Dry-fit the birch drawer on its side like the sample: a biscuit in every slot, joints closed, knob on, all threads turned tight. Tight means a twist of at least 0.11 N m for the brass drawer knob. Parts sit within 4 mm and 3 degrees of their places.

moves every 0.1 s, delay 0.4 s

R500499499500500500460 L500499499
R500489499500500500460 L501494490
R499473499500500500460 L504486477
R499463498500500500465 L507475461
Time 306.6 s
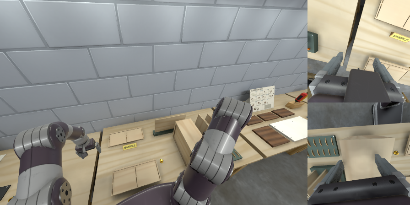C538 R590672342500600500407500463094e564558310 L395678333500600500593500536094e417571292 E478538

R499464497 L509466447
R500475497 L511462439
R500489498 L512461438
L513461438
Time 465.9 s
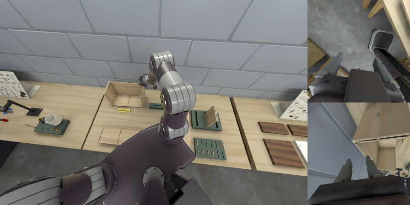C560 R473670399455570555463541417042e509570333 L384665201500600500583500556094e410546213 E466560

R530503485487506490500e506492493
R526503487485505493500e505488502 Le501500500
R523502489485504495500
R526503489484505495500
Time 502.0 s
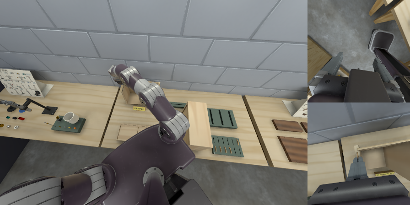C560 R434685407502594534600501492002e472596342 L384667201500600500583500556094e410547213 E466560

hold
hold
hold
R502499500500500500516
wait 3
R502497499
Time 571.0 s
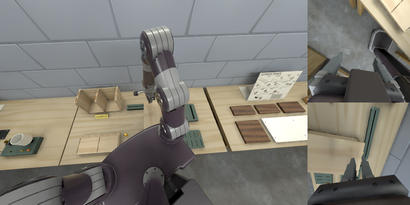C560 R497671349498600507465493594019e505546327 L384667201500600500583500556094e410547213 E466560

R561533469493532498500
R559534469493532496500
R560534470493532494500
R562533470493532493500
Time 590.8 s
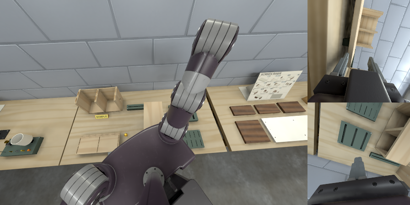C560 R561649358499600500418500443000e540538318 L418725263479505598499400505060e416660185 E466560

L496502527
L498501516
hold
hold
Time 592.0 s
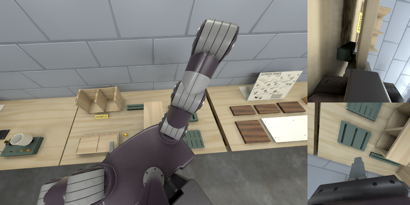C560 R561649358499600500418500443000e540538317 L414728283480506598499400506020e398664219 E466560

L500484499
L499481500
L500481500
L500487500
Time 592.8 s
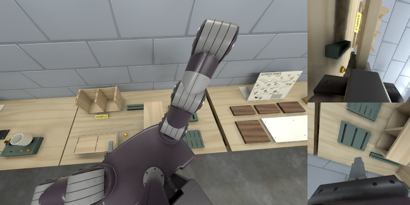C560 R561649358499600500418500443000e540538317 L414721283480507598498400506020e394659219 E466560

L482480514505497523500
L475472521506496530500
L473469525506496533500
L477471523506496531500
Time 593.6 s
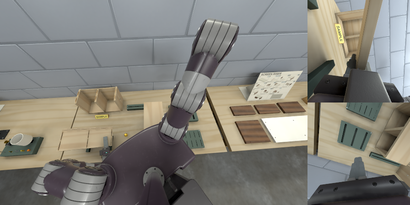C560 R561649358500600500418500443000e540538317 L403709292474488596540408499020e391656239 E466560

Re500501499 L478467527503495536500e513484512
Re499500499 L479468529503496536500e509486510
L479469530502496535500e506487508
Re501499502 L480469529501496535500e501487508
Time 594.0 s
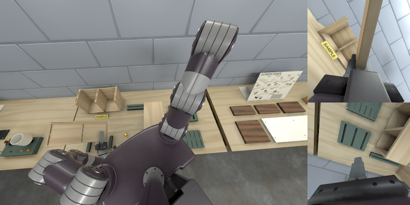C560 R561649358499600500418500443000e540539317 L394698303478471593575434498020e400647251 E466560

L481470530501496535500
L482472531500496534500
L482472532500496534500
L482473532499496534500
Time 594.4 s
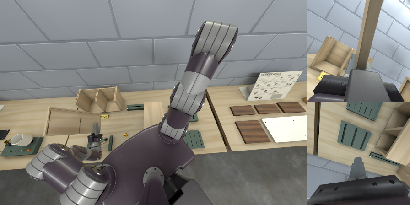C560 R561649358499600500418500443000e540539316 L387687313489461592597475501020e403644253 E466560

L482474533498496534500
L481475534497495533500
Re500501500 L481476534496494532500e490478513
L480476534496493532500e489475515
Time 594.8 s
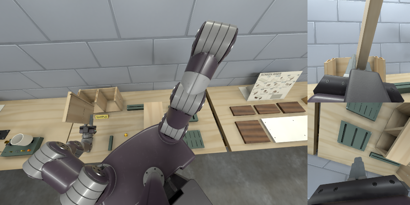C560 R561649358499600500418500443000e540539316 L380676327505461592596527506020e401638257 E466560

Re500500501 L480477534495492531500e492475514
L478478534494491530500
L478481533492490529500
L477481532491490529500
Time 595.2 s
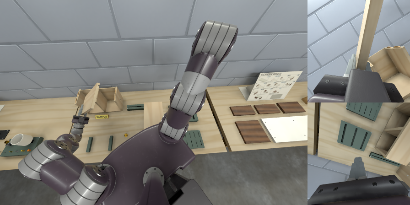C561 R561649358499600500418499443000e540539316 L372666342516472595569572510020e397630262 E466560

L479484527492492524500
L483487520494494517500
L490492510497497508500
L496495503
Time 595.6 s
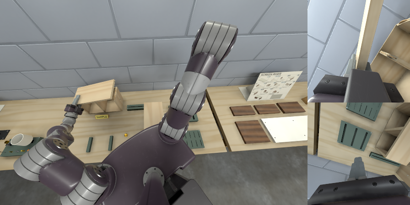C561 R561650358499600500418500443000e540539316 L363658356512490599525597507020e396620267 E466560

hold
L499499497500499497500
L500498498
hold
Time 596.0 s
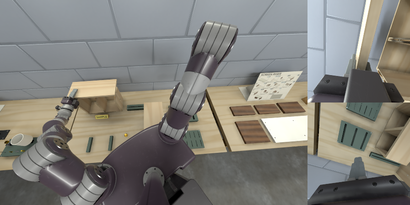C561 R561650358499600500418500443000e540539316 L357654364506501600500600499020e397614270 E466560

hold
B506503500
L500498498 B517507501
B526510501
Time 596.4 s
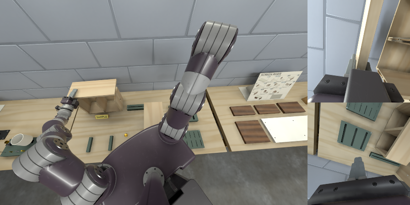C561 R561650358499600500418500443000e540539316 L357654364505501600501600499020e397613270 E466560

L495502501501500497500 B524510501
L496502502 B514506501
L502497498502500497500
L508491493502500498500
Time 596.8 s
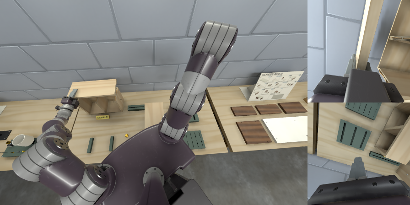C560 R560650358499600500418499443000e539539317 L356653365505501600501600499020e395614271 E466560

hold
R502500499500500500500
L497502503500500497500
hold
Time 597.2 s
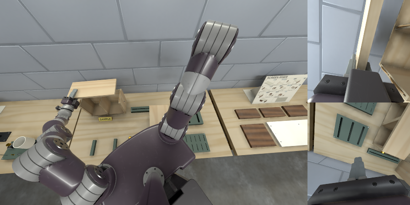C561 R562650356500600500418500443000e543539314 L359655363505500600503600500020e399614268 E466560

hold
L501496497502500498500
hold
hold
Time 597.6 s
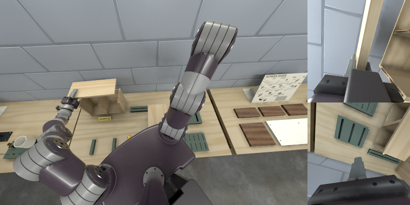C561 R561650358500600500418500443000e540539317 L357655364505501600503600499020e396614270 E466560

R500502499 L500500499
R499508500e500509501 L500508500e500509501
R499517500e500518501 L500516500e500517500
R500523498e500523501 L501523499e500524500
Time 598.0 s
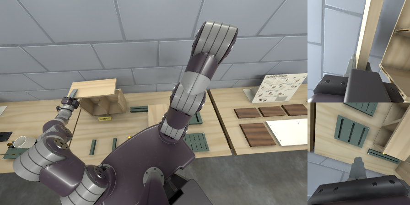C560 R561650358500600500418500443000e540539316 L357654364505500600503600500020e396614270 E466560

R501525498e501523502 L501523498e500525500
R501523498e501523502 L501522498e500524500
R501518499e499521499 L500516498e500520500
R500509499e498515496 L500508499e501512499
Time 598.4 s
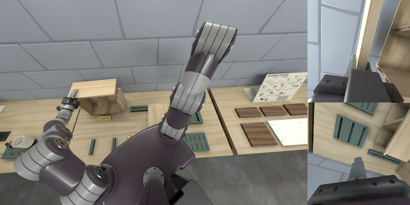C561 R561650358500600500418500443000e540538317 L357656364505500600503600500020e396613270 E466560

Le501505499
hold
hold
R501500499
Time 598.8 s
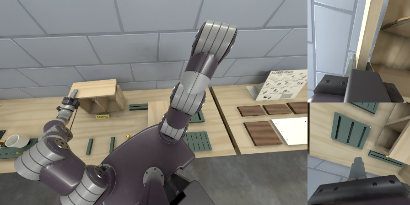C561 R561651358500600500418500443000e541538317 L357656364505500600503600500020e396614270 E466560

hold
L501495502
L503492507501501498500
L504497508501502498500e497499508
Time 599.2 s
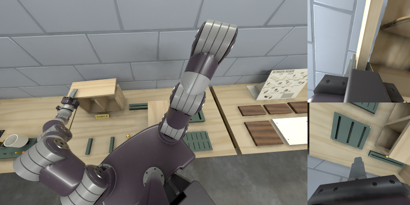C561 R561649358500600500418500443000e540539316 L357655364505500600503600500020e396614270 E466560

L504508506
L502516502
L501518499
L500512498
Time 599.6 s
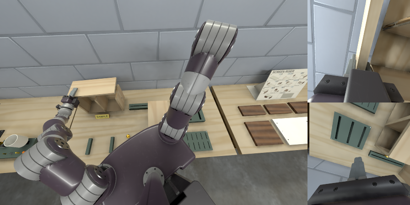C561 R561649358500600500418500443000e540539316 L358653367506500600503600500020e396614271 E466560

L501505498
L501499498
hold
hold
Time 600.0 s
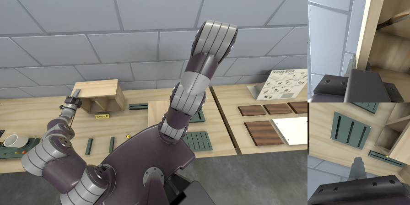C561 R561650358500600500418500443000e540539316 L358660368507500600503600500020e395618273 E466560

hold
L500497499
L500496498
hold
hold
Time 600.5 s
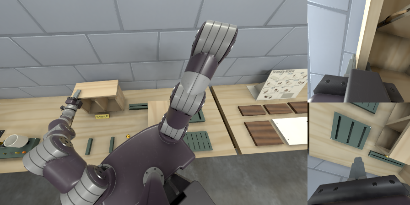C561 R561650358500600500418500443000e540539316 L358661368507500600503600500020e395620273 E466560

hold
L497502494500499500500
L493507491501498502500
L494510492501498501500
R500499498 L497509496501499499500e497506501
L499506499500500500500e497502503
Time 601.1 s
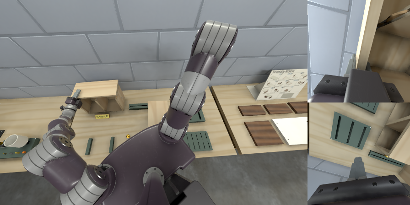C561 R561650358500600500418500443000e540539316 L358661368507500600503600500020e395620273 E466560

L501505499500500501500e498501503
L502502499e500500502
Le501501501
L502501499
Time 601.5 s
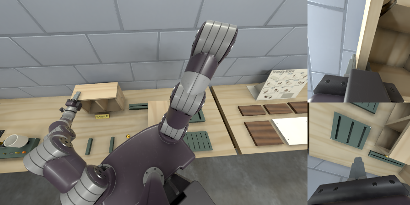C561 R561649358500600500418500443000e540539316 L356665365505501600499600499020e394622272 E466560

hold
L503500499
L503500499
hold
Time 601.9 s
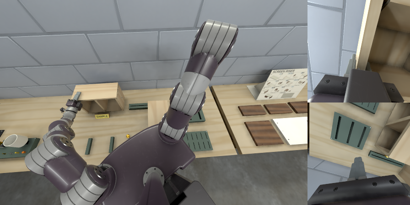C560 R561649358500600500418500443000e540539316 L356665366505500600498600500020e393622273 E466560

L500500499
L499500499
L498500499
L498500499
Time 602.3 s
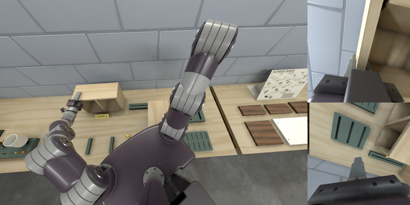C560 R561649358500600500418500443000e540539316 L357666366505500600498600500020e394622273 E466560

L498500499
L498500499
L498500499
L498500499
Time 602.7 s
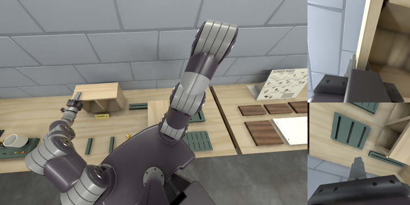C560 R561649358500600500418500443000e540539316 L356666366505500600498600500020e393622273 E466560

L498500499
L497500499
hold
hold
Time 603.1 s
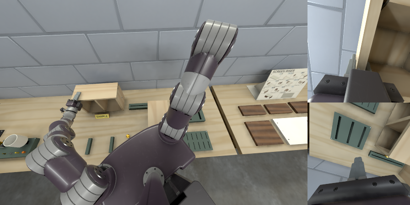C560 R561649358500600500418500443000e539539316 L356666366505500600498600500020e393623273 E466560

L500500499
hold
L501500499
hold
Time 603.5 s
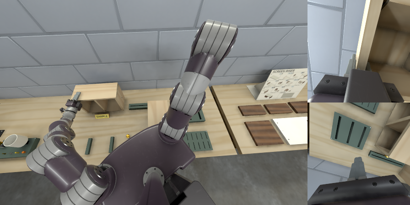C560 R561649358500600500418500443000e539539316 L355666366505500600498600500020e392623273 E466560

L502500499
hold
hold
hold
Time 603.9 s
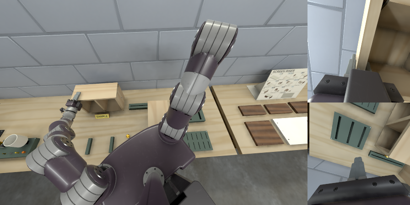C560 R561649358500600500418500443000e539539316 L355666366505500600498600500020e393623273 E466560

hold
L501500500
L502501500
hold
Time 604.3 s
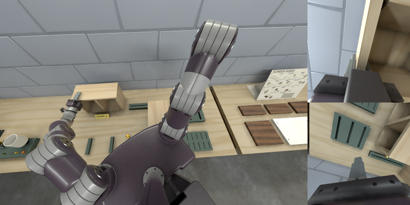C560 R561649358500600500418500443000e540539316 L356666366505500600499600500020e393622273 E466560

L503500500
L503500500
L503500500
hold
hold
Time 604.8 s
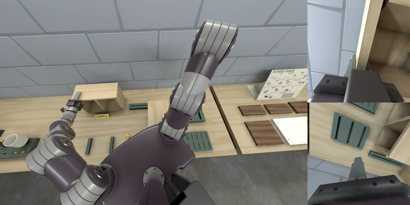C560 R561649358500600500418500443000e540539316 L356666366505500600499600500020e393623274 E466560

hold
L500500499
hold
L499499499
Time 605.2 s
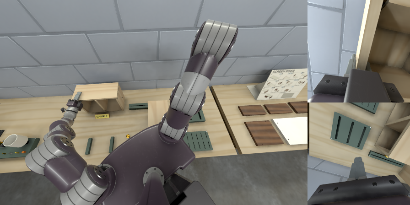C560 R561649358500600500418500443000e540539316 L357666366505500600499600500020e394622274 E466560

hold
L498498499
hold
L498498499
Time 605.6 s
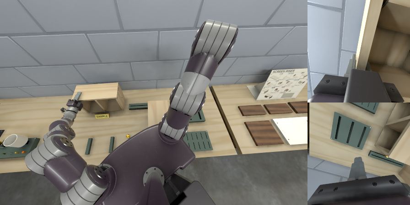C560 R561649358500600500418500443000e540539316 L356666366505501600499600499020e393622273 E466560

L497498499
hold
L497498499
L498498499
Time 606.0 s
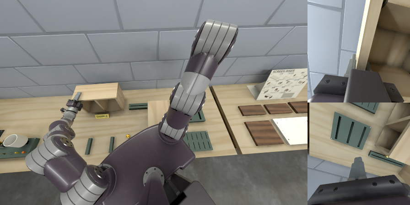C561 R561649358500600500418500443000e540539316 L356666366505501600499600499020e393622273 E466560

L499498499
L500498499
L501498499
L502498500
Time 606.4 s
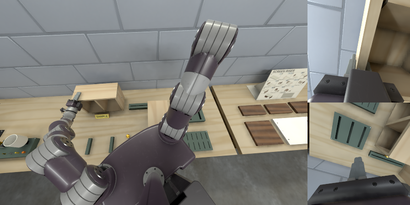C560 R561649358500600500418500443000e539539316 L355666366505501600499600499020e393623273 E466560

hold
hold
L501498499
hold
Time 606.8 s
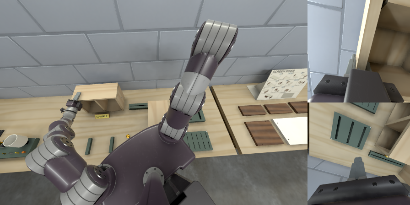C561 R561649358500600500418500443000e540539316 L356666366505501600499600499020e393622273 E466560

hold
hold
R487503505508500497500
R473506512516499495500e484492494 L500499500
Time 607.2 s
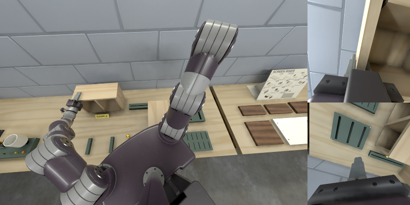C561 R561649358500600500418500443000e540539316 L356666366505501600499600499020e393622273 E466560

R467505512518496495500
R469502511517492495500
R471501511516490496500
R472500511516489496500 L501499500
R473498510515488496500
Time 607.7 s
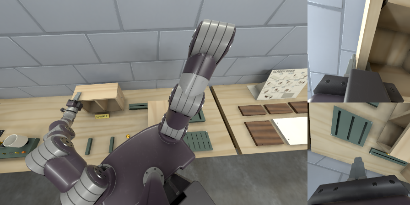C561 R555650360504599510418509443000e536538314 L356667366505501600499600499020e393623273 E466560

R474496510514488496500
R482496506509491498500
R492498502504496500500 L500499500
Re499505493 L500499500
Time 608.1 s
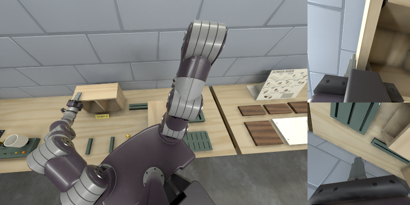C560 R543652366508594534427528438000e530537311 L356667366505501600499600499020e393623274 E466560

hold
hold
hold
hold
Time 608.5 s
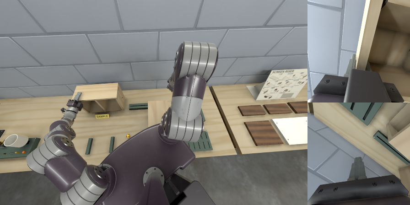C560 R536650369507588546436540434000e526543301 L356666366505501600499600499020e393622274 E466560

hold
hold
hold
hold
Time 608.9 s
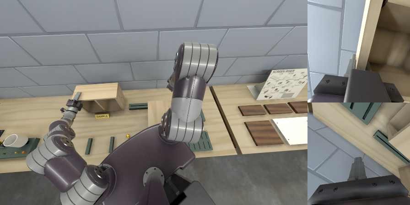C560 R536650369507588546436539434000e526543301 L356666366505501600499600499020e393623274 E466560

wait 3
R510500496496505501500 L501500500499499502500
R514501494494507502500 L501501501499499504500
R493500503504495499500e500492514
R466495513518481494500 L500501501
R442489519529471492500 L498501500
R437485518532469491500 L497501500
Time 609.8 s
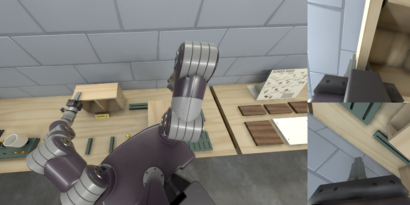C560 R538650368507589545434538435000e527541303 L356666366505501600499600499020e393623274 E466560

R436482517530468491500
R433481516527466492500 L500501501
R428481515523465493500 L501501501
R424481512519463495500
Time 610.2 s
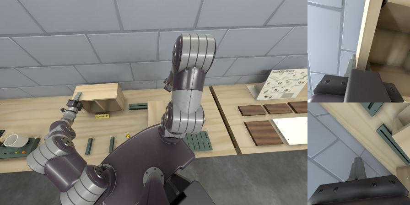C560 R524648374501575566455559433000e522542306 L356667366505501600498600499020e393623274 E466560

R421483509514461495500
R421485507510459495500
R422491504506458493500
R423497501503458490500
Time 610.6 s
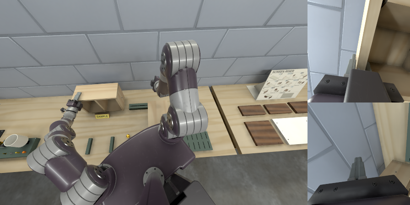C560 R495641380471550582492584446000e516547310 L356667366505501600498600499020e393623274 E466560

R424505499501457487500
R427512497499457483500
R433521496498459480500
R440528496498463478500
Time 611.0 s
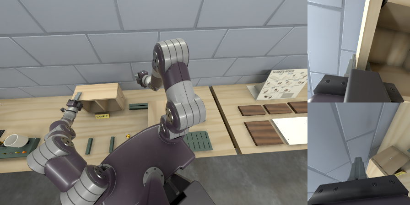C560 R466636383437544564522589460000e512549316 L356667366505501600498600499020e393623274 E466560

R454534497500471481500
R469538498501479487500
R483536499501488493500
R494532500
